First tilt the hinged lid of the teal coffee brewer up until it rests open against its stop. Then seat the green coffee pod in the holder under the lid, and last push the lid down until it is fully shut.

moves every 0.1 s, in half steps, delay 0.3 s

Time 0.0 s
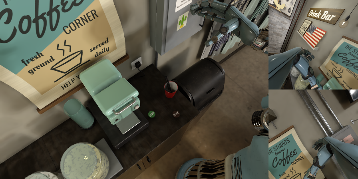C562 R545616364405525480475480595108t516523626i525655627m507655627r489656622l472656603e649656370 L501613229491537592599494512108t516477626i525345627m507345627r489344622l472344603e548662159

hold
Ri499500500m500498500
Ri497500500m499478502r500488503l500497502
Ri494500500m498444491r499453501l502470515
Ri493500500m500428471r500422477l507429508
Rm502442455r502427450l509414472
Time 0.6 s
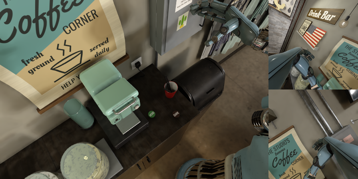C562 R545616364405525480475480595108t516523626i524655627m506648628r489653623l472655604e649656370 L501613229491537592599494512108t516477626i525345627m507345627r489344622l472344603e548662159

Ri497500500r502460454l504443448
Rm501491484r501488478l502480459
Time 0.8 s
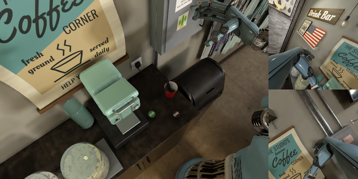C562 R545616364405525480475480595087t516523626i519655627m505598617r488604621l475619618e649656370 L501613229491537592599494512108t516477626i525345627m507345627r489344622l472344603e548662159

Rm500498495r501499496l500498481
R500500500r500499497l501499493
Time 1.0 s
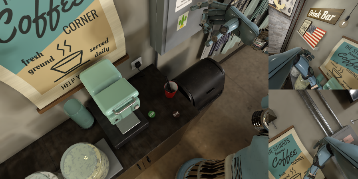C562 R545616364405525480475480595076t516522627i517655627m507573591r489568588l479568596e649656370 L501613229491537592599494512108t516477626i525345627m507345627r489344622l472344603e548662159

Rr500499497l501500495
R487508492507498496500r500499497
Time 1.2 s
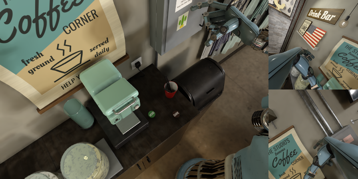C562 R545616364405525480475480595073t516523627i516655627m507569583r490564576l479561569e649656370 L501613229491537592599494512108t516477626i525345627m507345627r489344622l472344603e548662159

R471520482514496491500r500500498l501500499
R453532472521496487500r500500498
